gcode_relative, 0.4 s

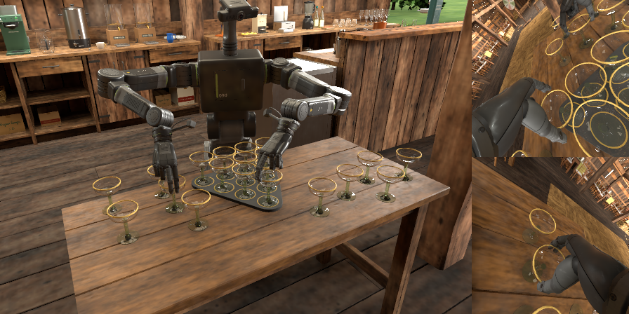R 573 -246 847, 0 0 -100, 99 14 0, 77, tips 14 2 124, 25 94 125, 6 95 125, -9 40 60, -21 40 55. L 585 81 872, 3 0 -100, -64 77 -2, 96, tips 15 12 123, 23 -102 125, 6 -106 126, -10 -40 63, -22 -40 56. Base. Camera 1598 -119 1423, -90 8 -43, 9 100 -2

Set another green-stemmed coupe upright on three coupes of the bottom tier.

T1 G91 G1 X-11.2 Y14.8 Z47.2 A-0.1 B-0.1 C8.4 S62.1
T1 M100 (thumb) 0.0 -6.7 2.7
T1 M100 (index) 0.4 3.5 0.9
T1 M100 (middle) 0.1 3.7 0.8
T1 M100 (ring) -0.9 0.9 -1.9
T1 M100 (little) 0.0 0.5 -1.2
T2 G91 G1 X21.2 Y52.2 Z15.4 A0.1 B0.4 C5.6 S96.0
T2 M100 (thumb) -0.2 -0.8 0.9
T2 M100 (ring) 0.3 0.2 1.1
T2 M100 (little) 0.5 -0.4 1.7
